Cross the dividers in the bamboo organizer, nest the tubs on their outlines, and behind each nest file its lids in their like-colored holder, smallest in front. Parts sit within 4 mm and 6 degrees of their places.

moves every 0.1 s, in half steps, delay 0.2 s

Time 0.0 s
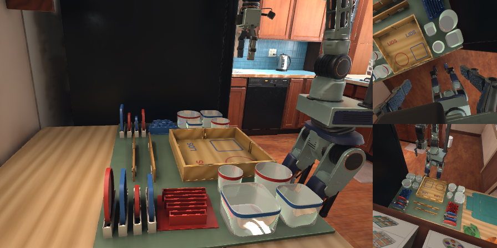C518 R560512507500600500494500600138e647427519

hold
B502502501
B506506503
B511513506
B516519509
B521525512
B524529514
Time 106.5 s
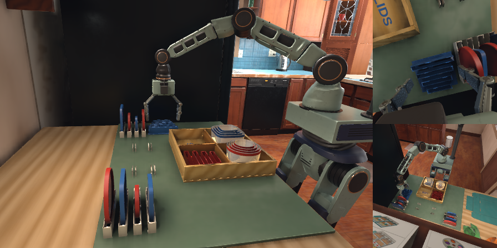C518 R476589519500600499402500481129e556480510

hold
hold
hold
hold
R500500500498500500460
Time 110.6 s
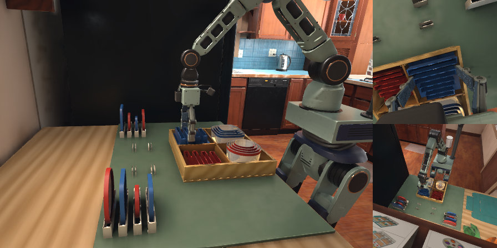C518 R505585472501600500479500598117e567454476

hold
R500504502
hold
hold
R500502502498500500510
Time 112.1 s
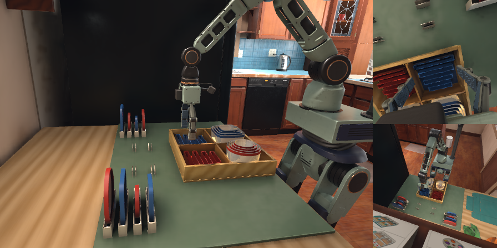C518 R505576468499600500479500598124e573448474

R477484390499500508500
R474496379499500510500
R474500377499500510500
R474500377497500510500
R474500377496500512500
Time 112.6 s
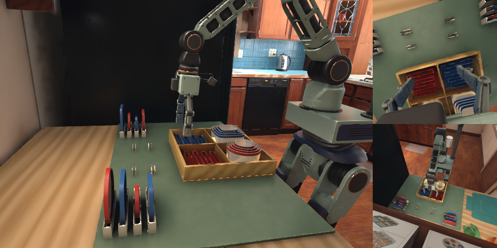C518 R499568441492600499479500598124e574449461

R474502381496500512500
R474500377496500512500
R474500379497502510500
R474500377497502510500
R476500382496500512500
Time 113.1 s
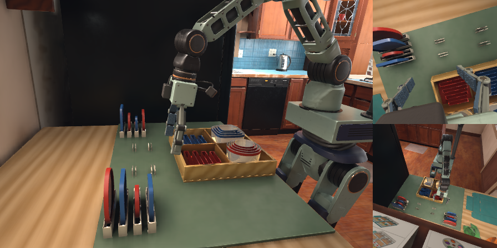C518 R492568407483599497480500598124e571458444

R477500386498500512500
R478500406499500510500
R485500433497498508500
R491500460
R496498485
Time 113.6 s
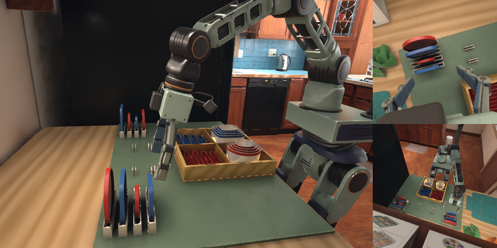C518 R485568378475597496481499598124e570471429

hold
hold
hold
R498518498500500500479
R494538497
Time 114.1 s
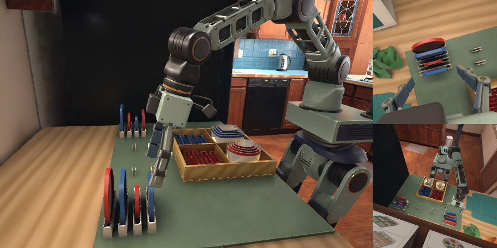C518 R485568375474596495480500598124e570472429

R492552499
R492552499
R494546499500500500500
R496538499
R496520499
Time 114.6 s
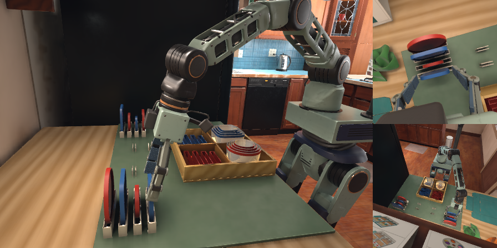C518 R483580374474597495480500598103e567480427

R498506500
hold
hold
R500500500500500500480
hold
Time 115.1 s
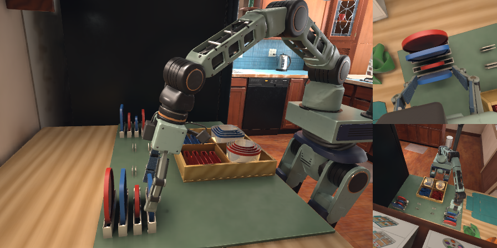C518 R483583374474596495480500598103e566481426

hold
hold
hold
hold
R500488500
R500464500500500500490
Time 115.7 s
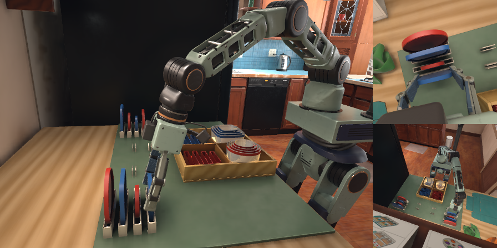C518 R483583374474596495480500598090e566481426

R503448505
R506444515
R512450542
R522458578
R532472605
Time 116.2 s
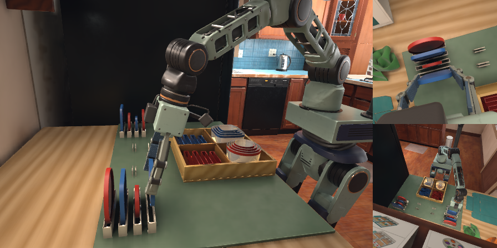C518 R484571378474596495480500598090e569471430

R536484618
R538492622
R538498624
R537500626
R537500626
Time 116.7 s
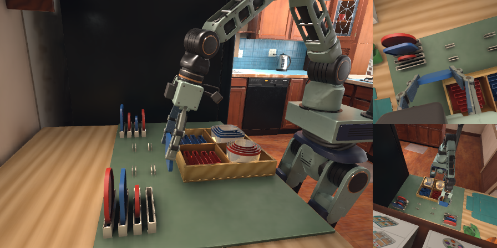C518 R494567410473596494480500598090e578450448

R537500626
R538500624
R538502624500500500500
R538504622
R536506622
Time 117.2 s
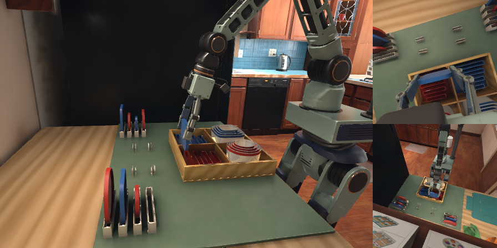C518 R504567444473596494480500598090e586440466

R535510616
R528518593
R520524563
R510522532502498498500
R502510512
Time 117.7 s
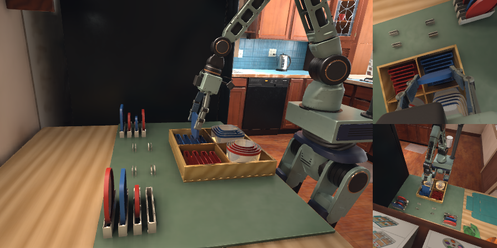C518 R513570472473596494480501598090e589437480

R502502502
hold
hold
R498506500500502502500
R498514500498502502500
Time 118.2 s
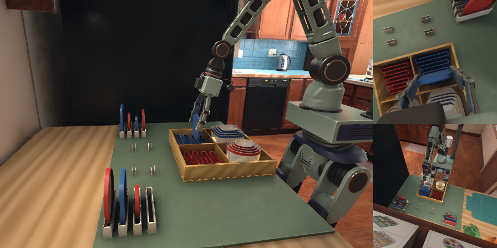C518 R513572473474596495479500598090e589437480

R500524500
R500530502
R500532500
R500526500
R500516500
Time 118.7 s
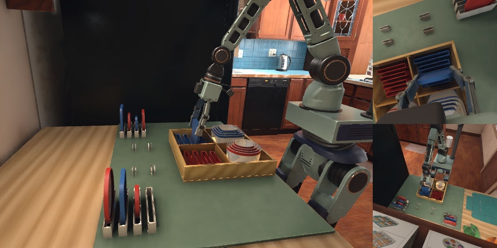C518 R513579473473596494480501598090e584440481

R500504500
hold
hold
R500500500500500500513
hold
hold
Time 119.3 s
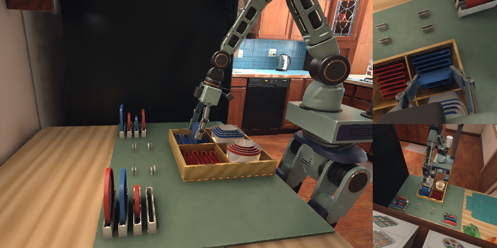C518 R513580473473596494480500598090e583441481

hold
R500496500
R500476500
R500452498
R497430494
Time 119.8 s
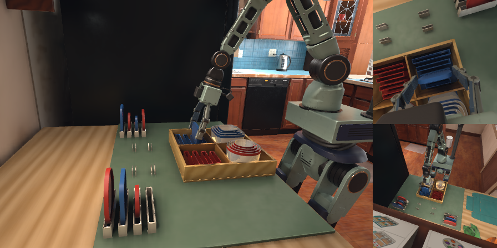C518 R513579473473596494480500598103e584440481

R493422481
R483432449
R471454417
R462478394502500498500
R458492381
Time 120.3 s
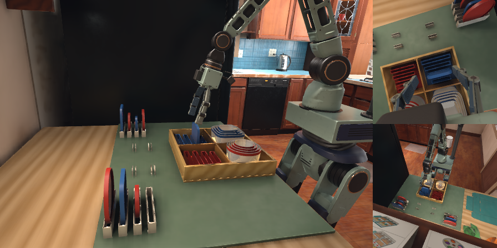C518 R510562465473596494480501598103e593435476

R455498373
R455500371
R456502375
R456500377
R456500375498500500500
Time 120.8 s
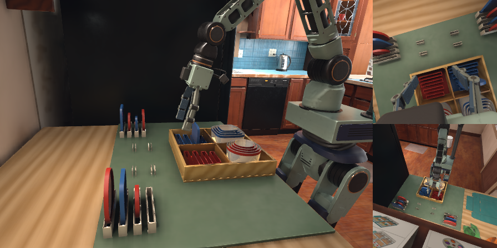C518 R498560432474596495480499598103e583443459

R457500373
R456502375
R454504375500500502500
R456510377
R457518383
